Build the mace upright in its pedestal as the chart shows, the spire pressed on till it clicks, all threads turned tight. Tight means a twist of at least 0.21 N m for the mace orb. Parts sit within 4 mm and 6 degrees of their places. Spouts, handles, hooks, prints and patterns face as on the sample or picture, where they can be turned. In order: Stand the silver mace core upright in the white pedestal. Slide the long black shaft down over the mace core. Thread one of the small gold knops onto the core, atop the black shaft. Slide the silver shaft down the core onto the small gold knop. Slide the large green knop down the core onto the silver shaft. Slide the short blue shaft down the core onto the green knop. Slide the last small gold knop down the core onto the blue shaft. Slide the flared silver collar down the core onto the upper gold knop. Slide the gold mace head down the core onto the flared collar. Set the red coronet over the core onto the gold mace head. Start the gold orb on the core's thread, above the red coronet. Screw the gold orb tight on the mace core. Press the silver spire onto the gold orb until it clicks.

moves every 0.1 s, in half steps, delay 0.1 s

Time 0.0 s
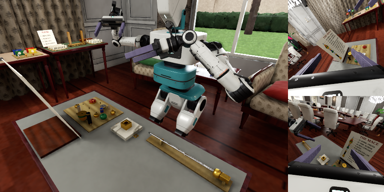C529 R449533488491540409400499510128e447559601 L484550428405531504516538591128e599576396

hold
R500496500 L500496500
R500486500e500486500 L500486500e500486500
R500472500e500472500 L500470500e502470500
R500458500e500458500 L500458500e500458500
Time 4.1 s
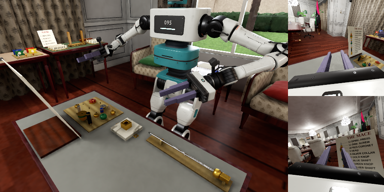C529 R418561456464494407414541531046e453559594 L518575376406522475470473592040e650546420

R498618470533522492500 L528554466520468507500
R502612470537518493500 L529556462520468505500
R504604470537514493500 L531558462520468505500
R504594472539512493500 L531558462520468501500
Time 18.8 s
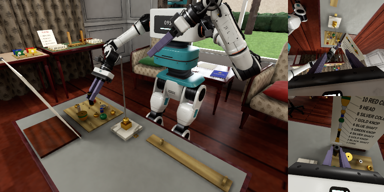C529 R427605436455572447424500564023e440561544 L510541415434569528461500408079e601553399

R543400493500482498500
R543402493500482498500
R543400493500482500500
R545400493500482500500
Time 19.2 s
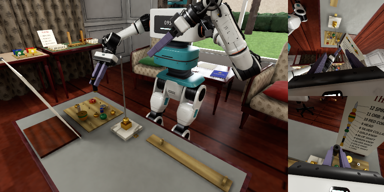C529 R436583434463573442415500553023e436552542 L510541415434569528461500408079e601553399

R545400493500482500500
R545400493500482500500
R545400493500482500500
R545400493500482500500
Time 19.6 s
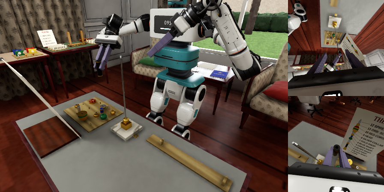C529 R446561433471573438409500542023e434542536 L510541415434569528461500408079e601553399

R543402493500482500500
R540408495500484500500e502458466
R532428496498486498500
R522450498498490500500
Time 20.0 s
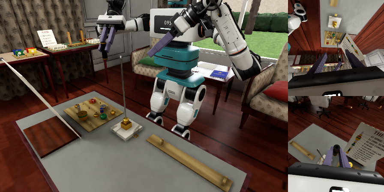C529 R455540432480573434404499529023e434532528 L510541415434569528461500408079e601553399

R510474499500496500500
hold
hold
hold
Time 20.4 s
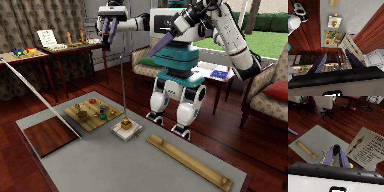C529 R459533432483573434403500525023e434528526 L510541415434569528461500408079e601553399

hold
hold
R513500493
R531500484
R552502476
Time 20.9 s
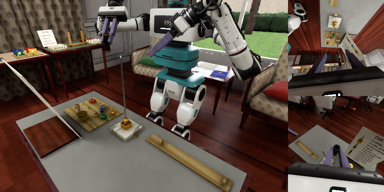C529 R459533431483573433403500525023e435528525 L510541415434569528461500408079e601553399

R564502470
R556502476
R539500483
R521500491 L500500500
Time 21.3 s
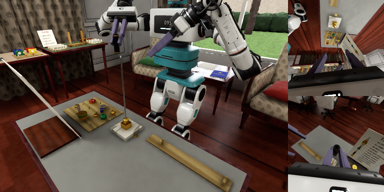C529 R470534426483573434403500525023e439526515 L510541415434569528461500408079e601553399

hold
hold
hold
hold
R500510500
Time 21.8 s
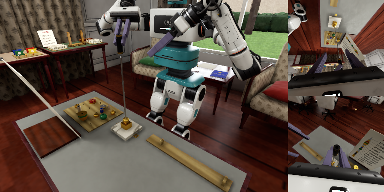C529 R474534424483573433403500525023e440525513 L510541415434569528461500408079e601553399

R500522500
R500530500
R500538500
R500560500
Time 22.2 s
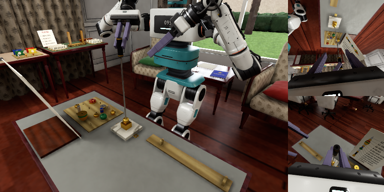C529 R474538424483573433403500525023e440528514 L510541415434569528461500408079e601553399

R500584500
R500600500
R500606500e502566528
R500606500
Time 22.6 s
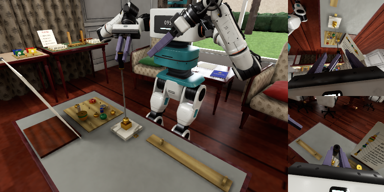C529 R474555424483573433403500525023e439538519 L510541415434569528461500408079e601553399

R500606502
R500606502
R500606500
R500604500
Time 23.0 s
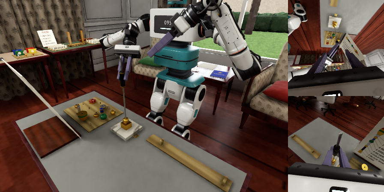C529 R474578424483573433403500525023e440550525 L510541415434569528461500408079e601553399

R500604500
R500606502
R500606502
R500600500e523546522
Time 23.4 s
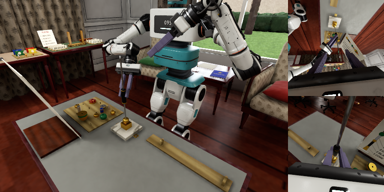C529 R474601424483573434403500525023e443560531 L510541415434569528461500408079e601553399

R500592500
R500568502
R500542502
R500518500
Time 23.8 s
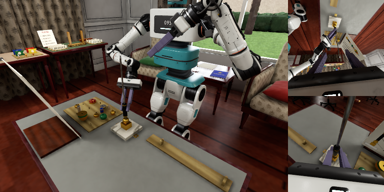C529 R474620424483573433403500525023e448569534 L510541415434569528461500408079e601553399

R500504500
hold
hold
R500502500500500500532
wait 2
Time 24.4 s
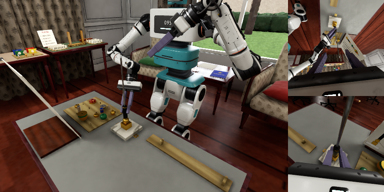C529 R474623424483572433403500525023e448569535 L510541415434569528461500408079e601553399

R500500500
hold
hold
R501498510
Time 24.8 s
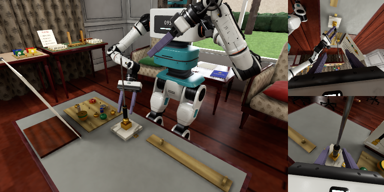C529 R474623424483572433403500525055e448569535 L510541415434569528461500408079e601553399

R506494526
R499494550500504500500
R477498573500510500500
R449504577500516500500
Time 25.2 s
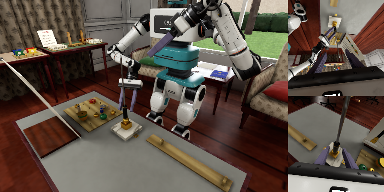C529 R474622430482572433403500526055e447569539 L510541415434569528461500408079e601553399

R419510565500520500500
R404516553500524500500
R400518553502526500500
R400518553502526500500
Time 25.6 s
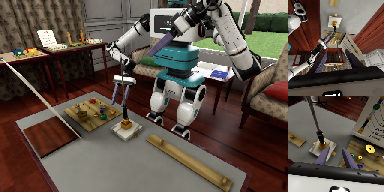C529 R459624445473572436408501540055e443566554 L510541415434569528461500408079e601553399

R400518553500526500500
R400518553500526500500
R400516553500526502500
R402516553500524500500
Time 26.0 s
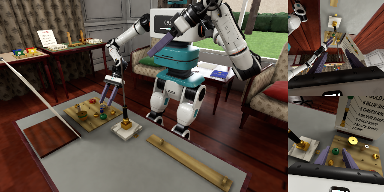C529 R437628456461573443418501557055e442562565 L510541415434569528461500408079e601553399

R402516553500524500500
R400518553500526500500
R402518553500526500500
R402516555502526500500
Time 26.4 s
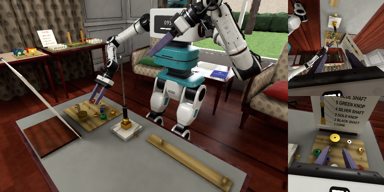C529 R415631468452573451430501571055e441558572 L510541415434569528461500408079e601553399

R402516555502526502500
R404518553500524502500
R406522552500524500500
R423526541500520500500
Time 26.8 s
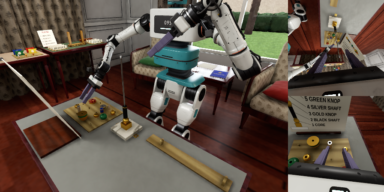C529 R394635480443573462444500583055e441556574 L510541415434569528461500408079e601553399

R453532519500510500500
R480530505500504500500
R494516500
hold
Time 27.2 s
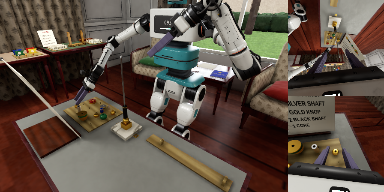C529 R382641485440573467452501588055e441558572 L510541415434569528461500408079e601553399

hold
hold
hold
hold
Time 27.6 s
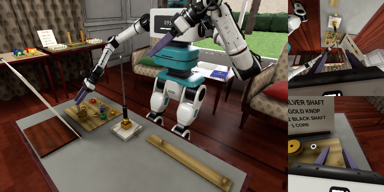C529 R382642485440573467453500588055e441559572 L510541415434569528461500408079e601553399

hold
R504482502
R514466503
R537458493500494500500
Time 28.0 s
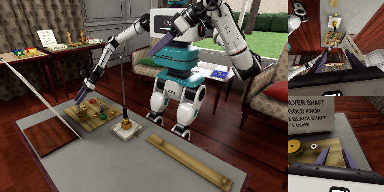C529 R383641485440573467453500588055e441558572 L510541415434569528461500408079e601553399

R562466478502488498500
R573494465502486498500
R567524461502486498500
R540540469
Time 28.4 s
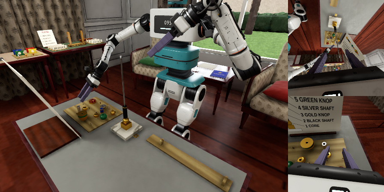C529 R394634481443574464447500585055e441556574 L510541415434569528461500408079e601553399

R511540483500496500500
R498524494
R498508500
hold
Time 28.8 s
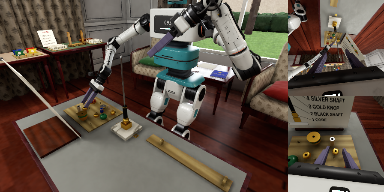C529 R399642477445574462443500582055e442561571 L510541415434569528461500408079e601553399

hold
hold
R498512498
R494526496
R494532494500500498500
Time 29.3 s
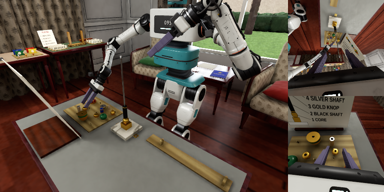C529 R399643477445574462443500582055e442561570 L510541415434569528461500408079e601553399

R494528496
R498516498
hold
hold
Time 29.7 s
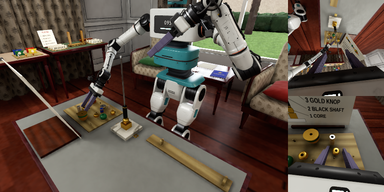C529 R398648476445574462443500582055e443564568 L510541415434569528461500408079e601553399

hold
R498500500500500500460
R500500500500500500460
R500500500500500500460
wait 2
R500500500500500500465
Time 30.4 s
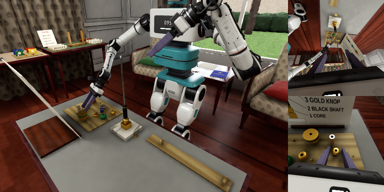C529 R398648476445574462443500582035e443564568 L510541415434569528461500408079e601553399

hold
hold
R500490500
R500472500
R502444496500498500500
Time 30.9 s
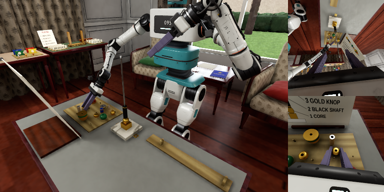C529 R398647476445574462443500582031e443563568 L510541415434569528461500408079e601553399

R511418491500496500500
R521404483500492500500
R536406474500488500500
R546410467500486500500
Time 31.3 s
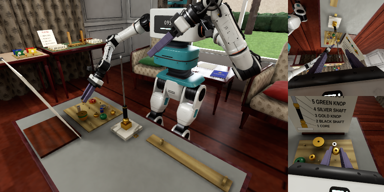C529 R401629473447574459439500579031e440556572 L510541415434569528461500408079e601553399

R553412464500484500500
R553414462500482500500
R553414462500480500500
R555414462500480500500
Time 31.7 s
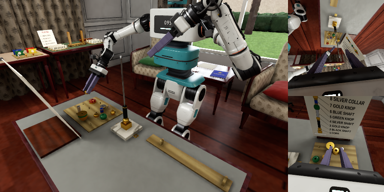C529 R411612467451574454431500572031e437550572 L510541415434569528461500408079e601553399

R555414462500482500500
R555414460500482498500
R555414462500482498500
R555416462500482500500
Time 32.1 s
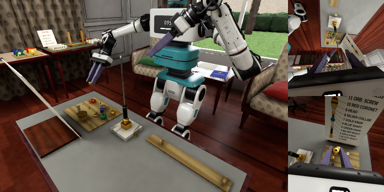C529 R424591457459574447420500561031e435546567 L510541415434569528461500408079e601553399

R555414462500482500500
R555414462500480500500
R555414462500480500500
R555414462500482500500
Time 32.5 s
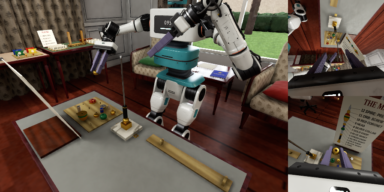C529 R436572449467574442413500549031e432541558 L510541415434569528461500408079e601553399

R555414462500482500500
R555414464498482500500
R557414464498482500500
R559418460500482500500
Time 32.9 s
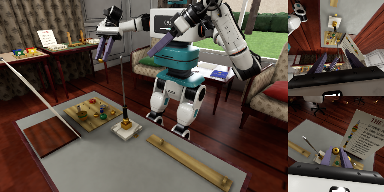C529 R447556442474574438407500538031e431534545 L510541415434569528461500408079e601553399

R565428456500484500500
R574448451500488500500
R580476445498492500500
R572498451
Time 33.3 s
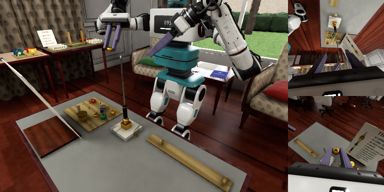C529 R464540431482575436403499526031e433526529 L510541415434570528461500408079e601553399

R553506464
R532506478
R515504491
hold
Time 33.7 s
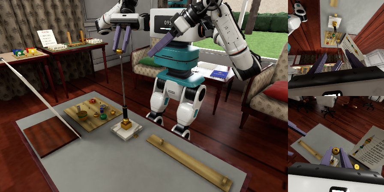C529 R474541424483574435403500525031e438524517 L510541415434569528461500408079e601553399

hold
hold
hold
R500510502
R500522502
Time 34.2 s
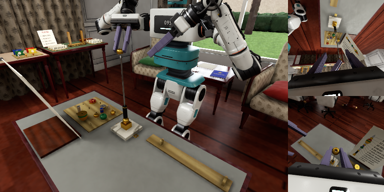C529 R474541424483574435403500525031e438524517 L510541415434569528461500408079e601553399

R500532502
R500540500
R500566500
R498590500
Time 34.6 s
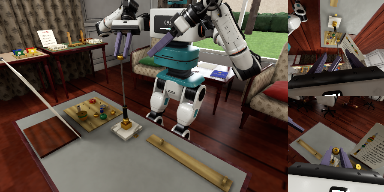C529 R474549424483574435403500525031e438528518 L510541415434569528461500408079e601553399

R498604502
R500608502
R502610500
R500610500
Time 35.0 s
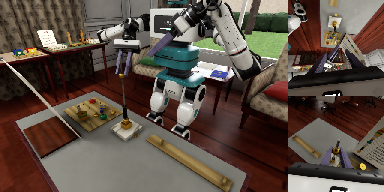C529 R474572425483574435403500525031e437539523 L510541415434569528461500408079e601553399

R500608500
R500608500
R500604502
R500596502
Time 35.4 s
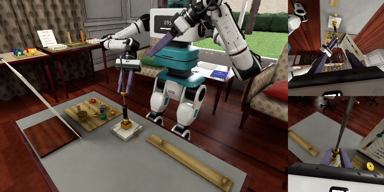C529 R474596424483574435403500525031e440551527 L510541415434569528461500408079e601553399

R500572500
R500544500
R500520500
R500506500
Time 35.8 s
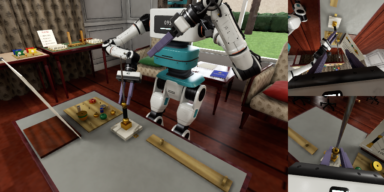C529 R474610425483574435403500525031e442558530 L510541415434569528461500408079e601553399

hold
hold
R500500500502500500516
hold
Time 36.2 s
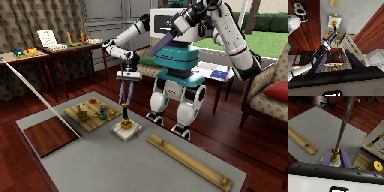C529 R474610425483574435403500525031e442559530 L510541415434569528461500408079e601553399

hold
hold
hold
hold
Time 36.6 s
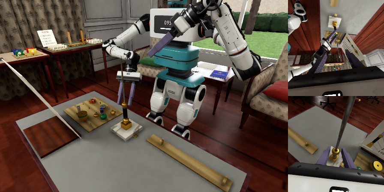C529 R474610425483574435403500525047e442558530 L510541415434569528461500408079e601553399

R501498510
R506496528
R504500550500502500500
R495506570500506500500e492512560
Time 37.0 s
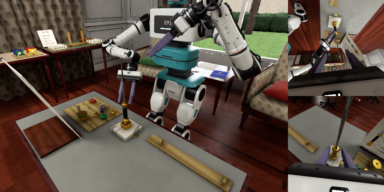C529 R475609429483574435403500525047e442558532 L510541415434569528461500408079e601553399

R469520568500512500500
R435536548498518500500
R409542534500522500500
R399534533500524500500
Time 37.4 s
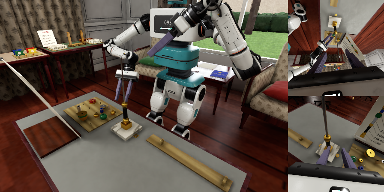C529 R465615441476574437406500535047e440560545 L510541415434569528461500408079e601553399

R399524537500524500500
R399520539500524502500
R399518541500524502500
R397516541498524500500
